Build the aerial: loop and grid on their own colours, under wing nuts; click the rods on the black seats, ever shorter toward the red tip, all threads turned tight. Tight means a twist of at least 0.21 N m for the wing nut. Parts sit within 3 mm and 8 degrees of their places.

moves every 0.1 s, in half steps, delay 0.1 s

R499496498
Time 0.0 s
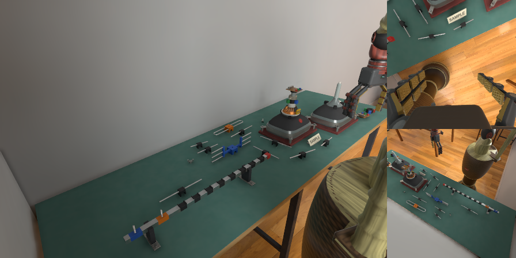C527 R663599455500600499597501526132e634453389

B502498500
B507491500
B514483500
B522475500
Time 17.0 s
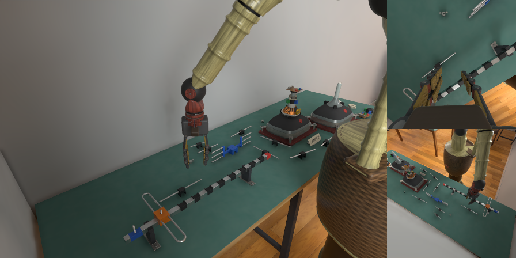C527 R504628436500600499600500497054e571478419

R559496588502534500500
R559496588500534500500
R561496589500534498500
R561498589502534499500
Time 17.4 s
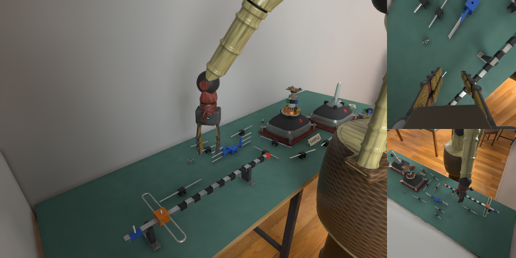C527 R516628456499600499596500471054e578476430

R561502589502534500500
R560508586502534500500
R558520586500534498500
R556532583500532498500
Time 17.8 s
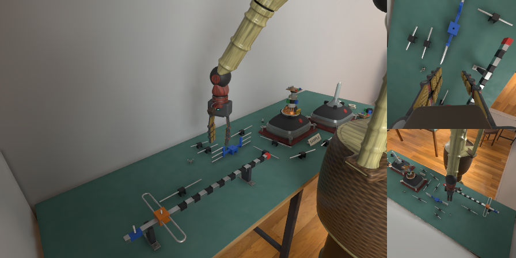C527 R529630475499600499585500447054e584478441

R555542581502530499500
R554546577502530500500
R549544569502526500500
R541538559502522500500
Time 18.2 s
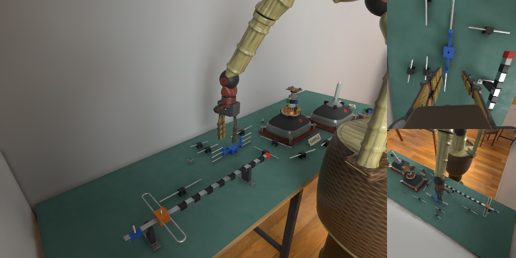C527 R541640493500600499570499429054e587485454

R528524539502516500500
R514510518502508499500
R505502503
R502498499502500500500
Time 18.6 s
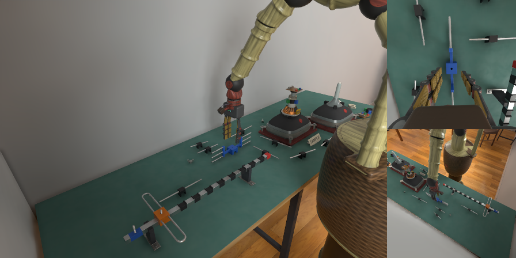C527 R546645501500600499563499422054e588489458

hold
hold
R504508501
R504520501
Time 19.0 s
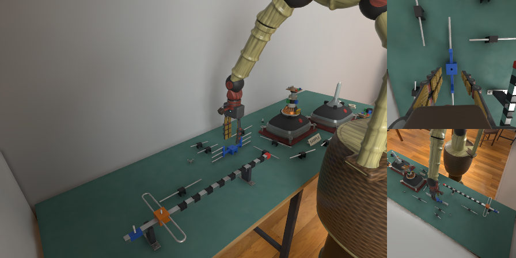C527 R546645501500600500563500422054e588490458

R504534499
R502540499
R503538497
R500528498502500500475
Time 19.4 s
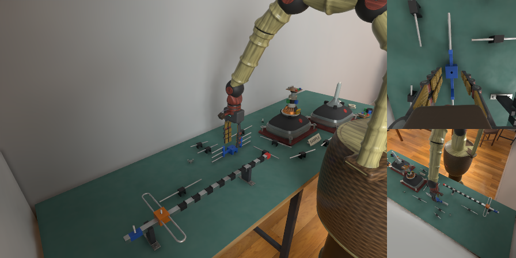C527 R546654501500600499563499422054e586496461

R502518500
R502510499
hold
R502498499
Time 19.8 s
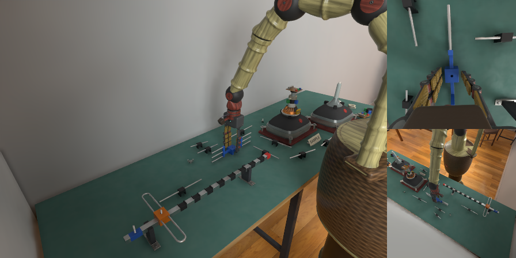C527 R546658501500600500563500422050e585499461

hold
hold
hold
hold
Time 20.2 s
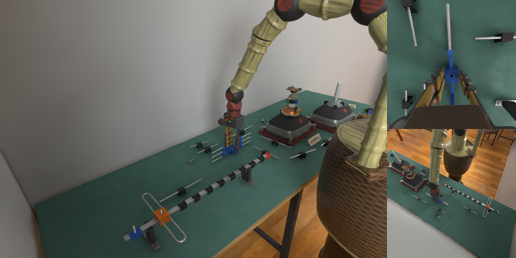C527 R546658501500600500563500422037e585499461

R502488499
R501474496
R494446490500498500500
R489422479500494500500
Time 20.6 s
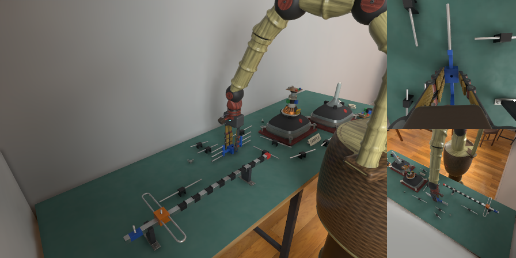C527 R546655500500600500563500422037e586494459

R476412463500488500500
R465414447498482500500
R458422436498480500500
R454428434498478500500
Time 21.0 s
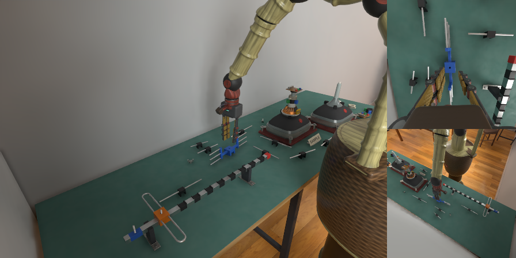C527 R539637492500600501571501429033e587481448

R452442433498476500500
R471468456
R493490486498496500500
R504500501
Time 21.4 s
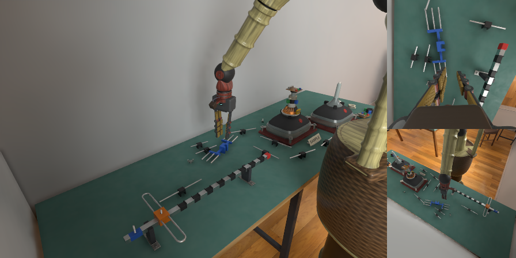C527 R531628480500600501579500439029e585476442

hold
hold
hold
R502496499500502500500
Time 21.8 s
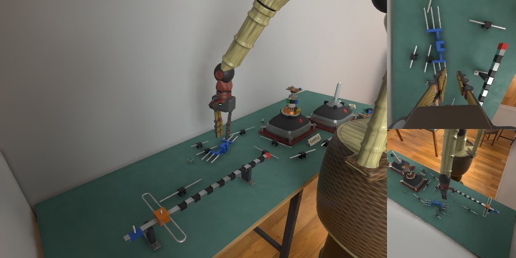C527 R532628481500600500579500439029e585476442

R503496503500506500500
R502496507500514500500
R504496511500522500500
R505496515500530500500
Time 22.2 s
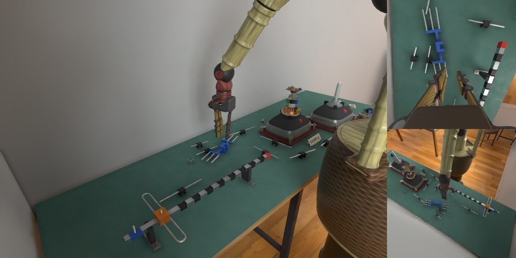C527 R532628482500600500574499433029e585477443

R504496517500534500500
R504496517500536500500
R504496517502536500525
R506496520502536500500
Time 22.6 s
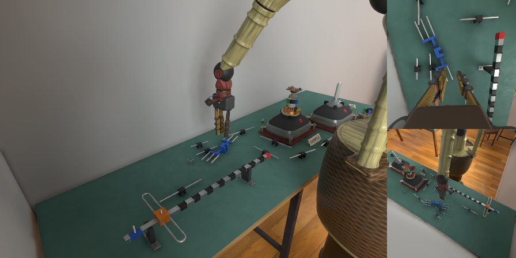C527 R532628486501600499554499416029e586478445

R506496520500536500500
R506498518500536502500
R504498517501536502500
R504496519502536500500
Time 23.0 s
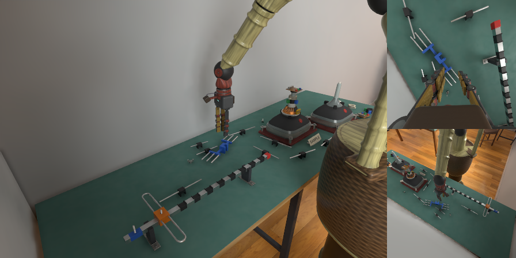C527 R533628491500600500529500404046e586479447

R504494519500536500500
R504494519500538500500
R506496520500538500500
R506500518500536500500
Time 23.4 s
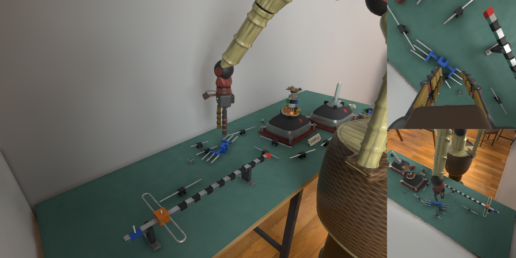C527 R533628495500600500500500400054e587480450

R504504517500536500500
R504516517502536500500
R504530519502536500500
R506544518500536500500
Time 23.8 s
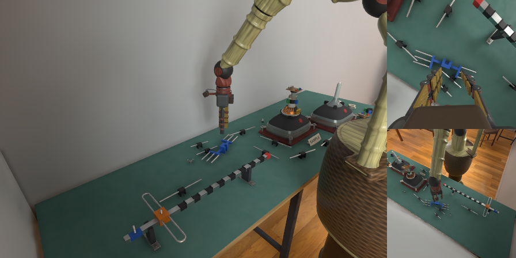C527 R533631500501600500473500404054e586484453

R504550519500534502500
R505550515500530502500
R505540514502526500500
R504522507502518500500
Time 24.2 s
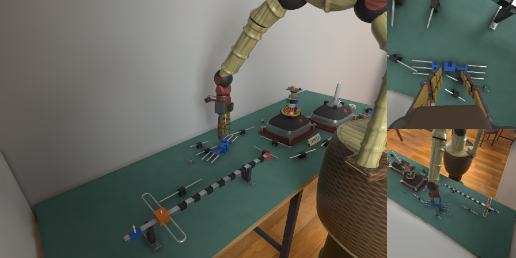C527 R534643504500600499450500413054e583493458

R504508501
R502500499502502500500
hold
hold
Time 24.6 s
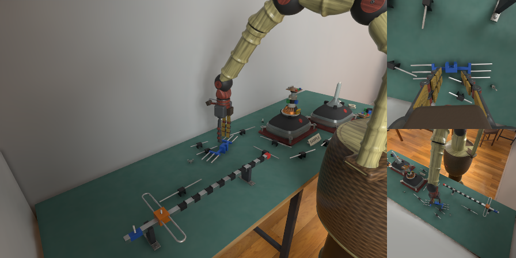C527 R534645504501600500445500417054e583494458

R502496500
hold
hold
R504508499
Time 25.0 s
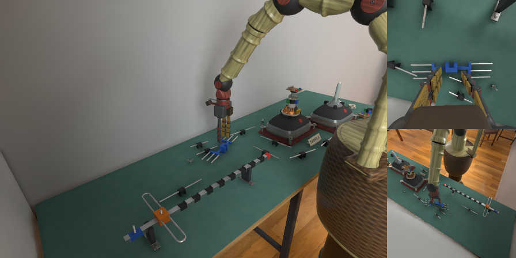C527 R534645505501600500445501417054e583494458

R504520499
R502528499
R500530500
R502528499
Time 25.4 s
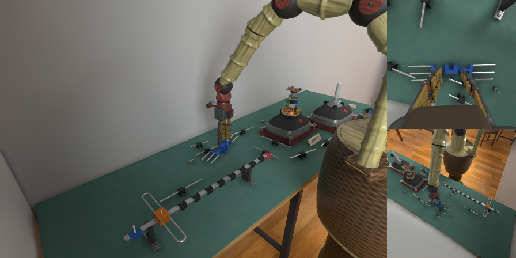C527 R534650505501600500445501417054e581499460

R504520499500500502476
R502510500
R502504499
R500500498
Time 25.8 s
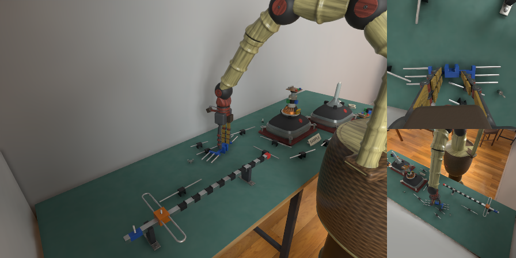C527 R534655505500600500445500417054e581501461

hold
R502496499
hold
hold
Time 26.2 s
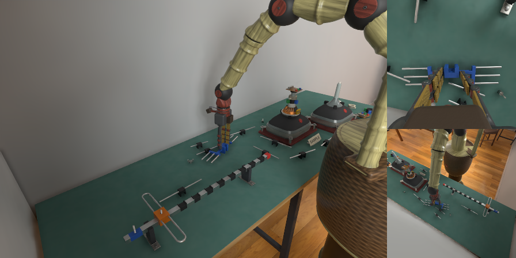C527 R534656505500600500445500417041e581502461

hold
R506494493
R507490487
R507476489
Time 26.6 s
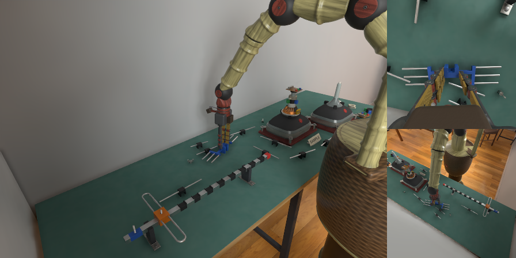C527 R534655504500600500445500417039e581500460

R505464495
R502458499
R500456498
R491458494500494498500
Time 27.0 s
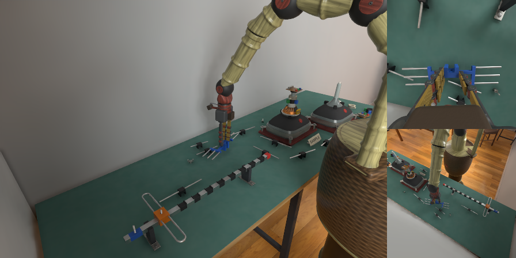C527 R535648503500600500445500417039e583495458

R479462487500486498500
R464474477500474500500
R449482471500466500500
R442490468500464500500
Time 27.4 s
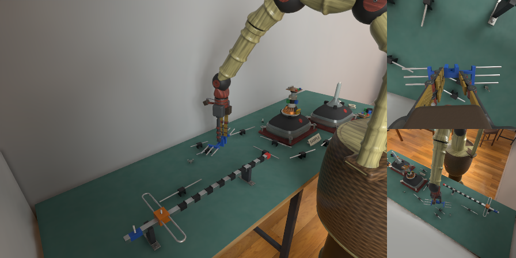C527 R528642500500600500458501409039e580492454

R438496467500464502500
R440496465500462502500
R440494467500462502500
R438494467500464500500
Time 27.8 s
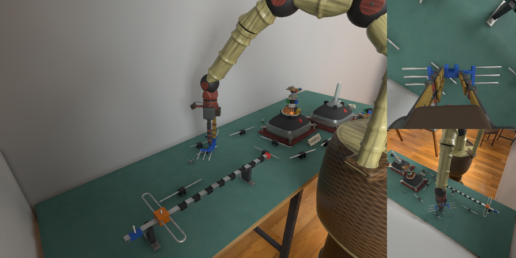C527 R515642493500600500485500401039e573496449

R438496465500464500500
R438496467501464504500
R440496467500464508500
R443496470496468516500
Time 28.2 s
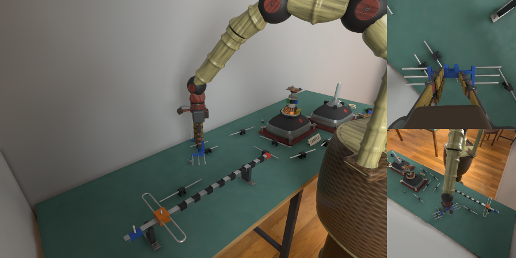C527 R500642486499600500513501401039e567500445

R445494471494472523500
R447494471491478529500
R445494471490484533500
R445494472490492535500
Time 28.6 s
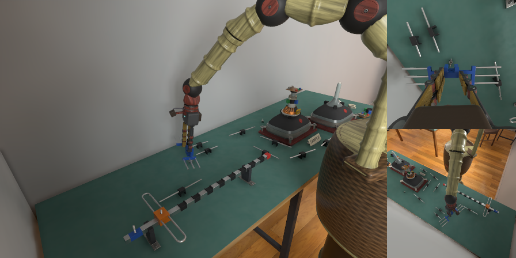C527 R488642479483598494532500405039e566501444

R447492473488498534500
R456494477488500532500
R467494484489500530500
R478494491489500528500
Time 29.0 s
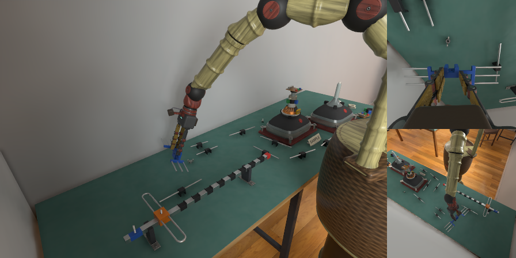C527 R476642473461591486535500406039e568504445

R487492493490502526500
R495494495490502526500
R499494498489502528500
R502496499488500532500
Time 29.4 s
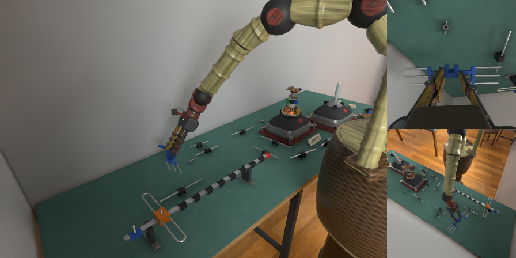C527 R473641472444580479535500406039e573509447

R502496500488500534500
R504498501487502536500
R502500500487502536500
R502506499485500538500
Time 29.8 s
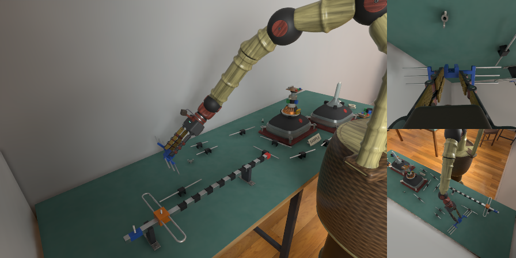C527 R472642472426562473535500406039e579520450

R502514499485500538500
R504524501487502536500
R506528501488502534500
R506532499489502528500
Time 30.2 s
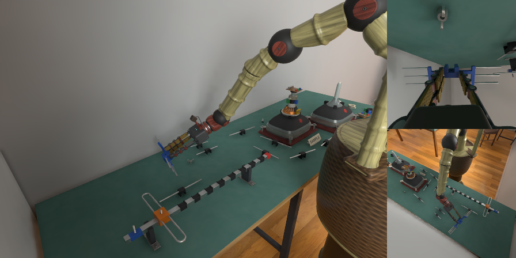C527 R472646472413537468535500406039e581538454

R505536497493502521500
R502536499495500511500
R504532499
R504526499
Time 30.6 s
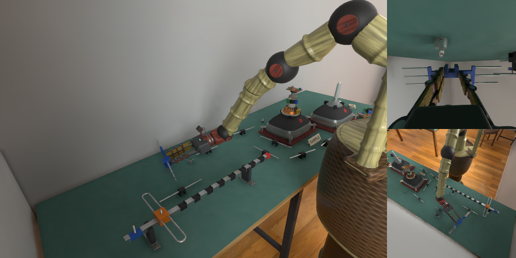C527 R472654472409524466535500406039e581552455

R502518499
R502508499
R504502499
hold
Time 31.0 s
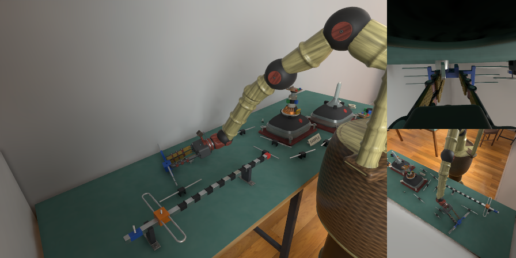C527 R472659472409524466535500406039e581555456

R502496499
hold
hold
R502496499500500500515
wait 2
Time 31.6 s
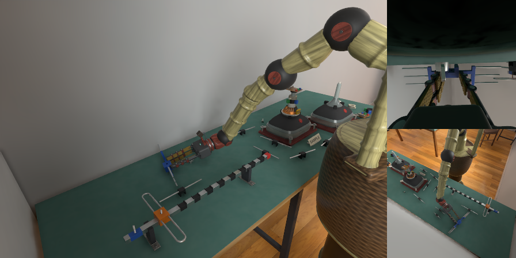C527 R472659472409524466535500406039e581555456

R502494499
hold
hold
hold
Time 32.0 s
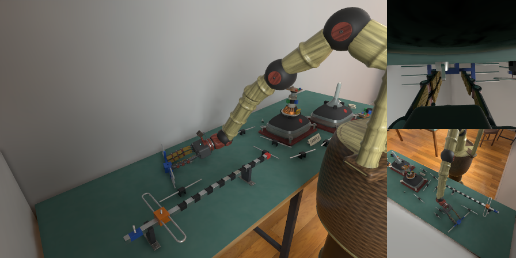C527 R472659472409524466535500406054e581555456

R506494499
R512492503
R523486506
R531484507
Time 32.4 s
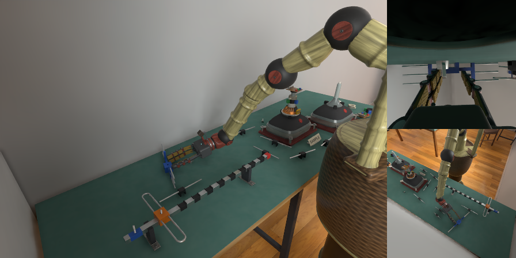C527 R474658473409524466535500406054e582553456

R533480510
R527478508
R519476505
R510472500502500499500
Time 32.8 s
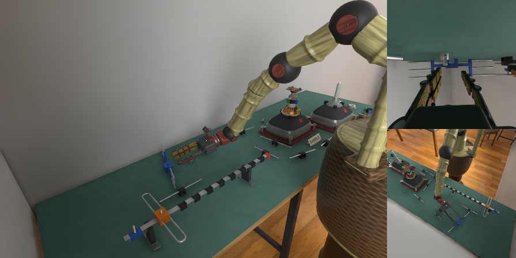C527 R480654475409524467534500406054e585549458

R502466499504500493500
R501464496506500485500
R500462498508500477500
R502464499511498470500
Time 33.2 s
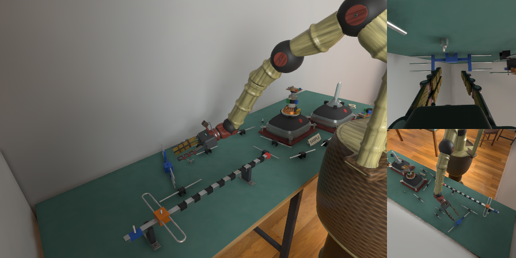C527 R480647475412535468534500406054e585535456

R504468499512498466500
R502472500513500464500
R502480499513500464500
R500488498512498466500
